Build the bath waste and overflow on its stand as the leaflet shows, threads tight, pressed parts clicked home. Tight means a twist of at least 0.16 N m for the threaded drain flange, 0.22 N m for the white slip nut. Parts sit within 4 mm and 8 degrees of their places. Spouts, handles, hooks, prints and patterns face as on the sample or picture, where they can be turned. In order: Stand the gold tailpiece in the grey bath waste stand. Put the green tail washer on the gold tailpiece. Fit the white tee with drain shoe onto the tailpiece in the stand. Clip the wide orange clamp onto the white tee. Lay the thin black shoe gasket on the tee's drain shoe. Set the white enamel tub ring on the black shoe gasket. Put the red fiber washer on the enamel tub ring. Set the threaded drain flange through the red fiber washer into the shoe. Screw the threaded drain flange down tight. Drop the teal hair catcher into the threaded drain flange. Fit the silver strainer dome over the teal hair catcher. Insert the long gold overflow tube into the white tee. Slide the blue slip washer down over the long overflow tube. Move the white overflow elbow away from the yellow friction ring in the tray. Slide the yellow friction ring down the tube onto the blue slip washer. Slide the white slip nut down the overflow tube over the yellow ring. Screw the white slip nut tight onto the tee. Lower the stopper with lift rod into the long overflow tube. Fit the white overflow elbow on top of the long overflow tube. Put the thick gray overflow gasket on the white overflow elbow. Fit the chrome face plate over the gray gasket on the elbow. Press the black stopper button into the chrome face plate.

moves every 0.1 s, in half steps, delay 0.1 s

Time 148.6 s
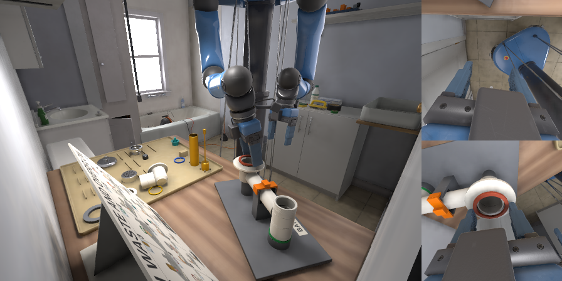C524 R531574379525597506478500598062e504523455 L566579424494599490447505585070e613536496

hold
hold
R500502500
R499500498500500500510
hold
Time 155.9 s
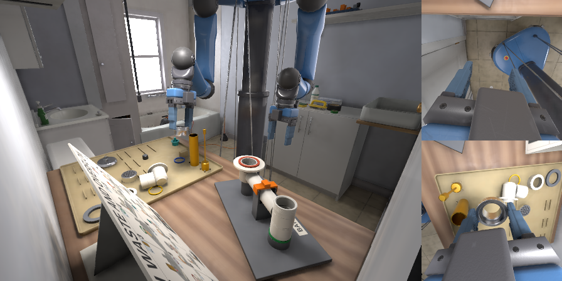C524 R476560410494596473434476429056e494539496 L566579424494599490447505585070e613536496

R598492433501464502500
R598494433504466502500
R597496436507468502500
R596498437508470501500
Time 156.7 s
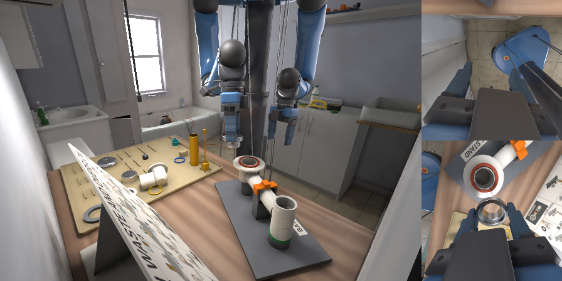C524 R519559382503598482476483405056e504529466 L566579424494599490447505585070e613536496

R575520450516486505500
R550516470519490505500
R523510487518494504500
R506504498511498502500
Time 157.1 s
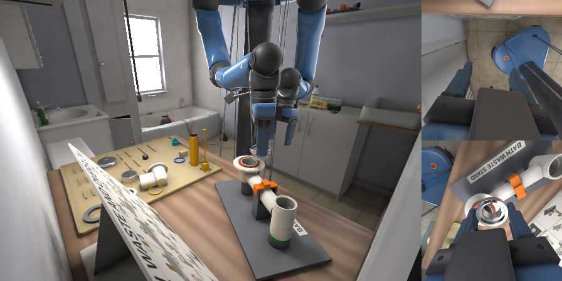C524 R535563372501600495487495401056e512518451 L566579424494599490447505585070e613536496

R500500500
hold
hold
R488502511
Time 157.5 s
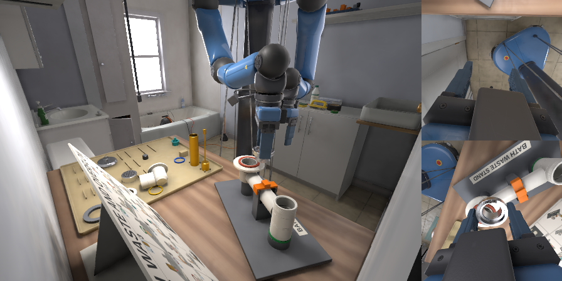C524 R536563371500600500488500401056e514515447 L566579424494599490447505585070e613536496

R478506524
R471510532
R467512533
R475516524501500502500
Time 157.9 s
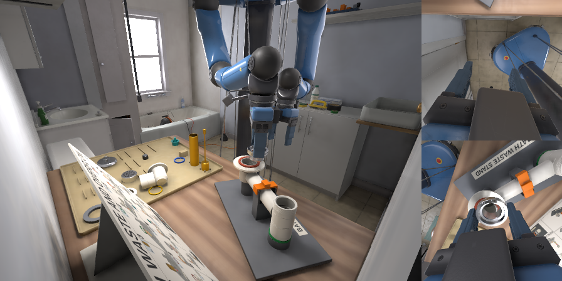C524 R532565375500600499488499401056e511519452 L566579424494599490447505585070e613536496

R488520511
R498520504
R501516502
R500514500
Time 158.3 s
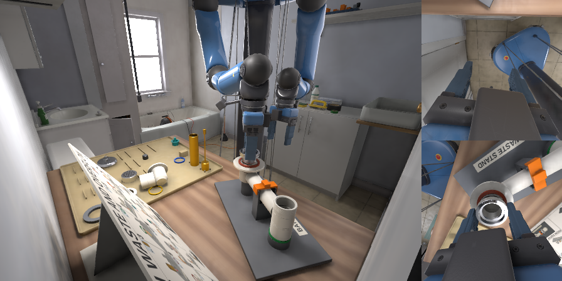C524 R528569379500600500488500401056e509522455 L566579424494599490447505585070e613536496

R500512500
hold
hold
R500498500
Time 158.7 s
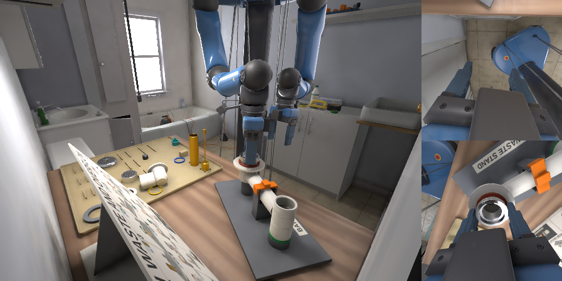C524 R529572379500600500488500401056e509522456 L566579424494599490447505585070e613536496

hold
R500498500500506500505
R500500500500530500500
R500502500500556500500
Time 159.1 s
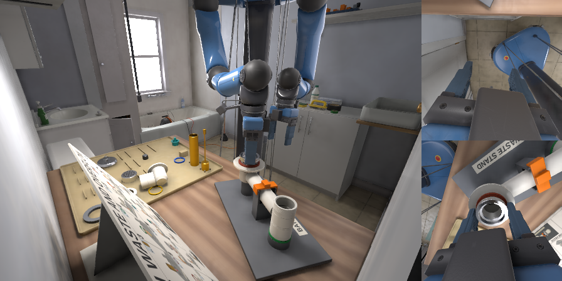C524 R529572379500600500483500402056e509522456 L566579424494599490447505585070e613536496

R500502500500580500500
R500502500500598500500
R500502500500604500500
R500502500500604500500
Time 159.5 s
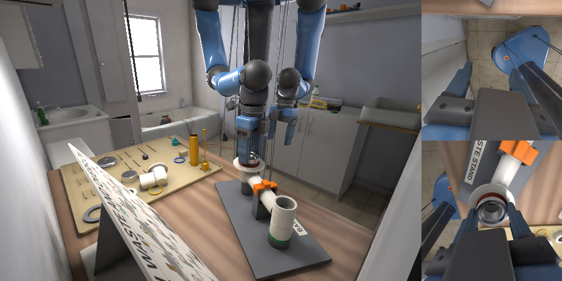C524 R529572379500600500426500432056e509522456 L566579424494599490447505585070e613536496

R500502500500604500500
R500502500500604500500
R500502500500604500500
R500502500500604500500
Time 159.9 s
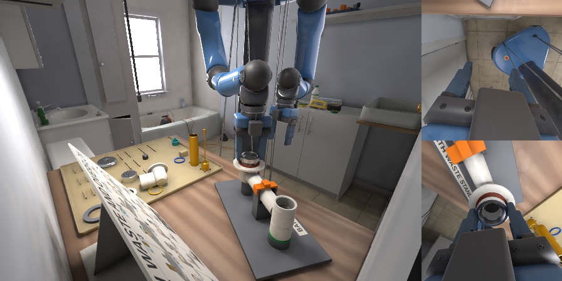C524 R529572379500600500400500506056e509522456 L566579424494599490447505585070e613536496

R500502500500604500500
R500502500500604500500
R500502500500606500500
R500502500500604500500
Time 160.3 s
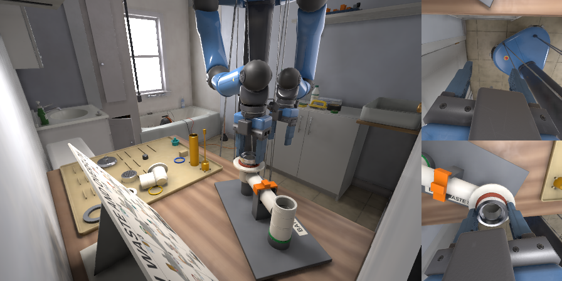C524 R529572379500600500435500576056e509522456 L566579424494599490447505585070e613536496

R500502500500604500500
R500502500500604500500
R500502500500604500500
R500502500500606500500
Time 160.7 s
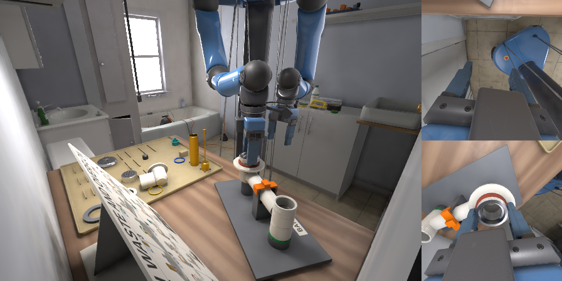C524 R529572379500600500510500600056e509522456 L566579424494599490447505585070e613536496

R500502500500606500500
R500502500500602500500
R500502500500588500500
R500502500500570500500
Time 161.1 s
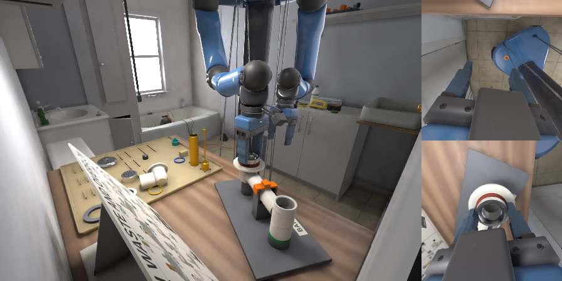C524 R529572379500600500577500563056e509522456 L566579424494599490447505585070e613536496

R500502500500540500500
hold
hold
R500502500500500500510
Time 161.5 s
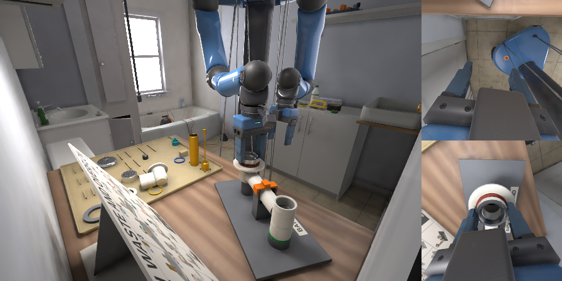C524 R529572379500600500591500542056e509522456 L566579424494599490447505585070e613536496

R500502500500500500509
hold
hold
R500498500500494500500
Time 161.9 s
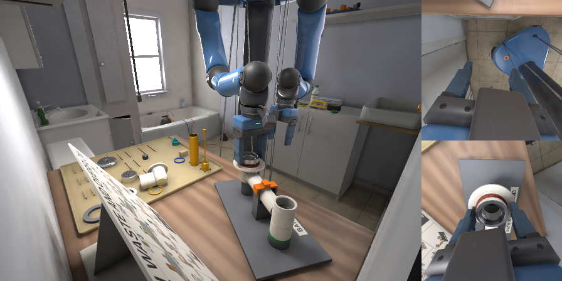C524 R529573379500600500591500542065e509522456 L566579424494599490447505585070e613536496

R500496500500470500500
R500496500500440500500
R501498502500416500500
R501498502500402500500
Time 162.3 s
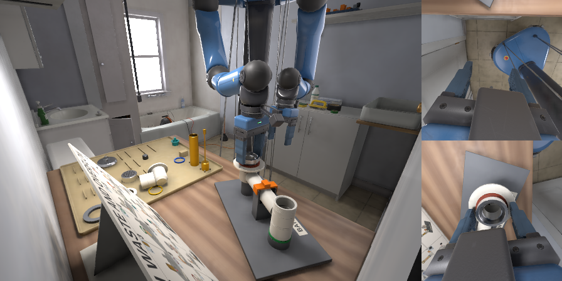C524 R529572379500600500573500569065e509522456 L566579424494599490447505585070e613536496

R500500500500394500500
R500500500500392500500
R500500500500394500500
R500500500500394500500
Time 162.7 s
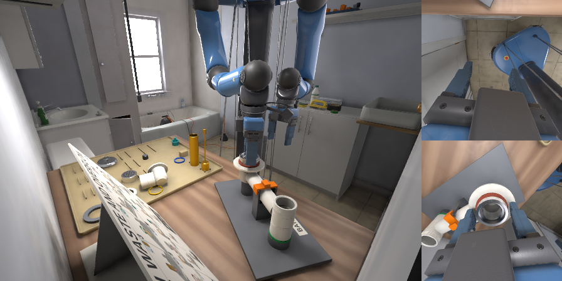C524 R529572379500600500501500600065e509522456 L566579424494599490447505585070e613536496

R500500503500392500500
R500498503500394500500
R500498500500394500500
R500500500500392500500
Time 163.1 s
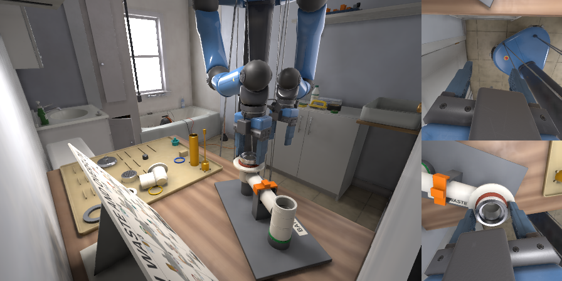C524 R529572379500600500427500569065e509523456 L566579424494599490447505585070e613536496

R500500500500394500500
R500500500501394502500
R500498500501392502500
R500500500500392500500
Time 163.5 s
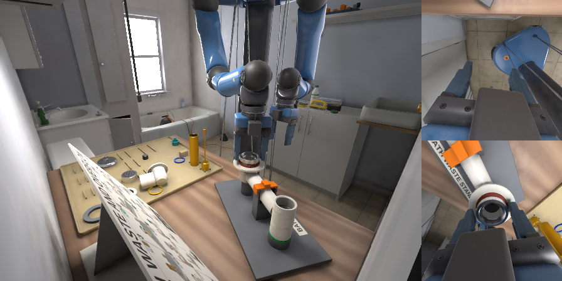C524 R529572379499600500400499493065e509523456 L566579424494599490447505585070e613536496

R498500501500394500500
R498500501500394500500
R500498500500394500500
R499500498500392500500
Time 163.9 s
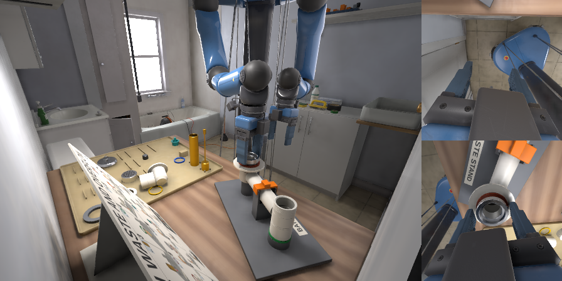C524 R529572379500600500437500422065e509523456 L566579424494599490447505585070e613536496

R499500498500392500500
R500500500500394500500
R500498500500394500500
R500498500500394500500
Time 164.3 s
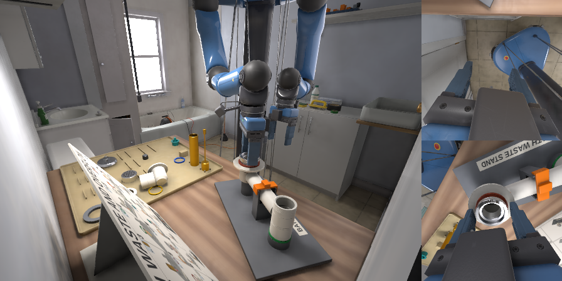C524 R528572379500600500515500401065e509523456 L566579424494599490447505585070e613536496

R500500500500394500500
R501500502500394500500
R502500499500392500500
R500500500500396500500
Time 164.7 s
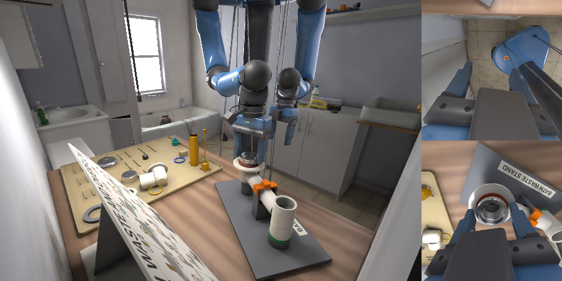C524 R529572379500600500583500444065e509522456 L566579424494599490447505585070e613536496

R500500500498410501500
R500500500498428501488
R501498502500458500500
hold
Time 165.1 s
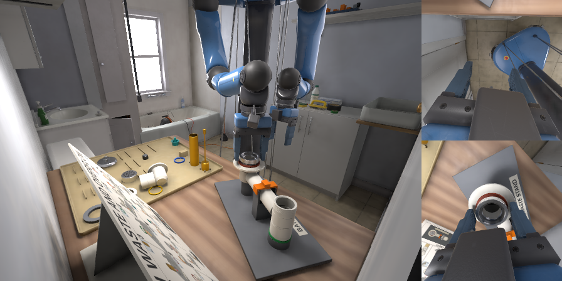C524 R529572379500600500600500503065e509523456 L566579424494599490447505585070e613536496

R500500500
hold
hold
R500500500500506500500
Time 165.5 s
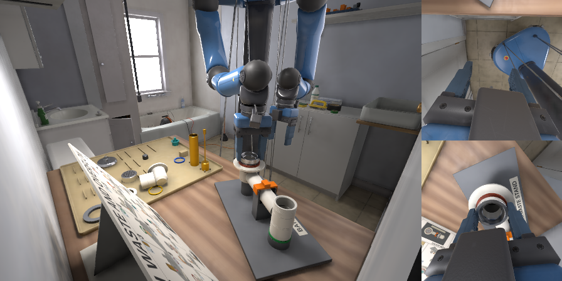C524 R529572379500600500600500505056e509522456 L566579424494599490447505585070e613536496

R500500500500530500496
R500500500500558500500
R500500500500584500500
R500500500500600500500
